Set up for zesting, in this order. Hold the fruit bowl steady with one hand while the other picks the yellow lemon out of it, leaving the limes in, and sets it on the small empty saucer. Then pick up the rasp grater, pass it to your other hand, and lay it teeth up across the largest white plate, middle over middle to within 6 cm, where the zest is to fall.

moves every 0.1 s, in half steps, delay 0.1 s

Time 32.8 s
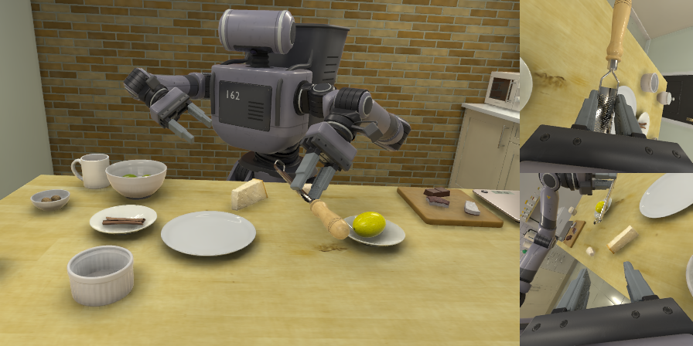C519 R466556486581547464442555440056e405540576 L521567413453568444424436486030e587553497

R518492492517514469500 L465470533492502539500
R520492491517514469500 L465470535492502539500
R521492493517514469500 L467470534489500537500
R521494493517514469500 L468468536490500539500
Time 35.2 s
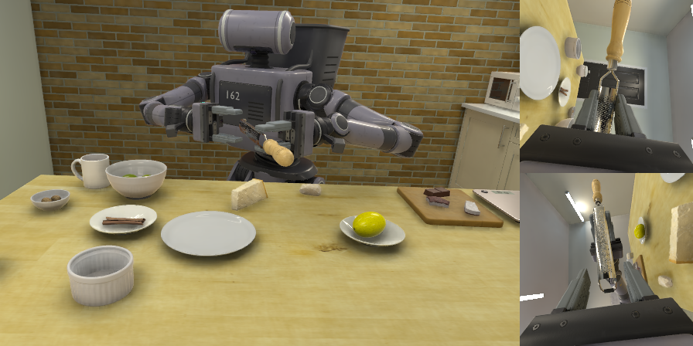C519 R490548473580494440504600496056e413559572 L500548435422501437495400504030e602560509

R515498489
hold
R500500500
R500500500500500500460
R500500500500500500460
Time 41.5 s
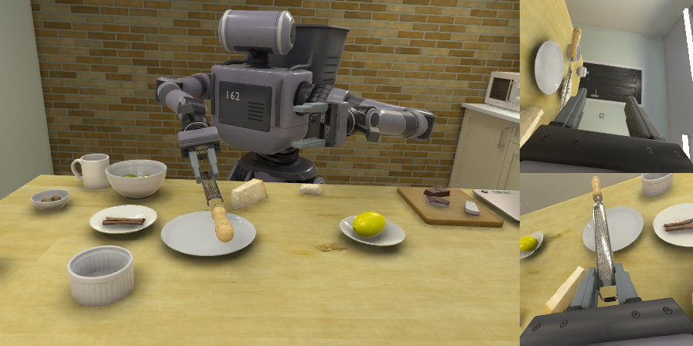C519 R473576455527557423404515477030e428541563 L519542442422501437496400504064e616552523

R489510491493502522500
R492506494496500514500
hold
hold
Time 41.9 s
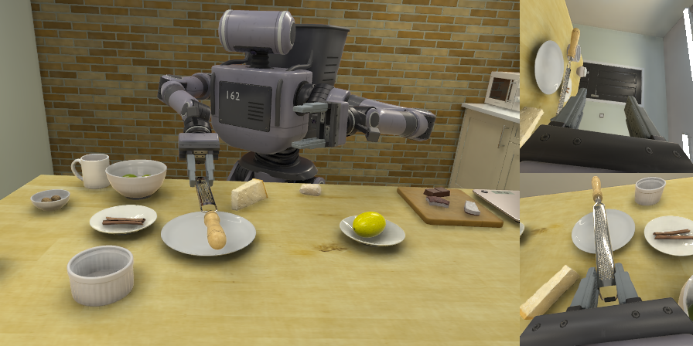C519 R470578453519558421403500477030e431540563 L519542442422501437495400504064e616551523

hold
R502514499
R502530499
R500536500498498501500
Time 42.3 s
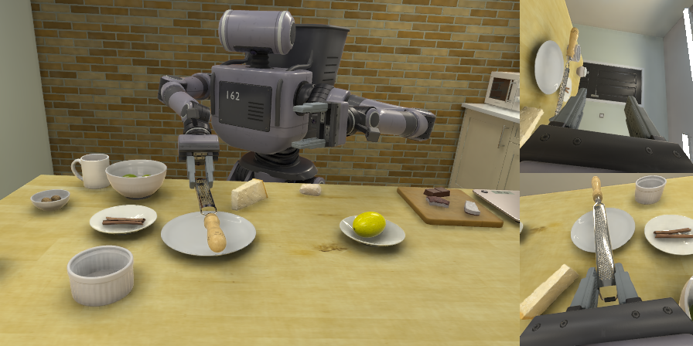C519 R471582453519558421403500477030e431541563 L519542442422501438495400504064e616552523

R500532500
R499526498
R501520497
R500516500
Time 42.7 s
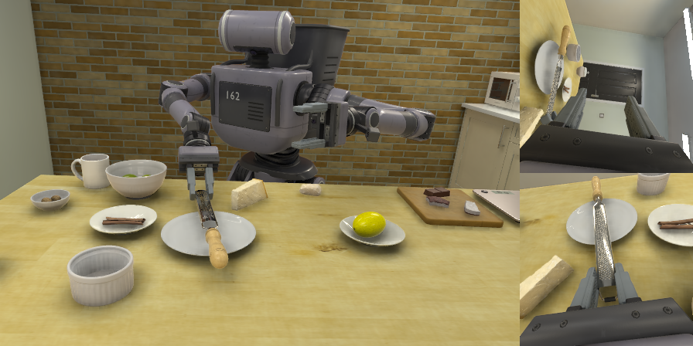C519 R471587453519558421403500476030e431545562 L519542442422501438495400504064e616551523

R498512501499500498524
R498506501
R499506498
R499504498498500501500
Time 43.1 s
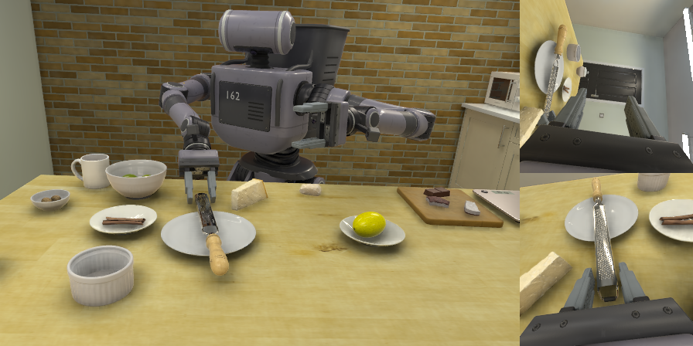C519 R471589453520558421403500476053e431546562 L519542442422501438496400504064e616551523

hold
hold
hold
R498484507
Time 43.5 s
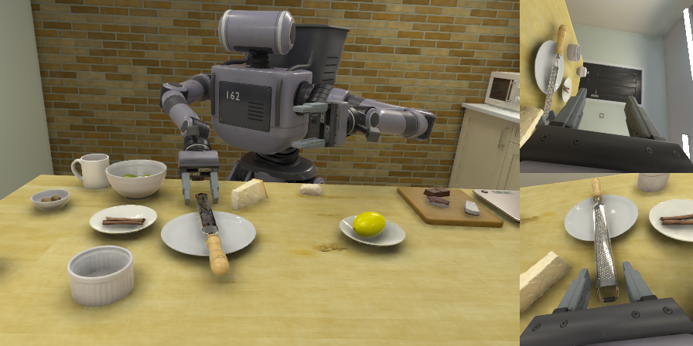C519 R471589453520557420403500476054e431546562 L519542442422501437496400504064e616552523

R498466511
R495454516
R496452518
R495444523
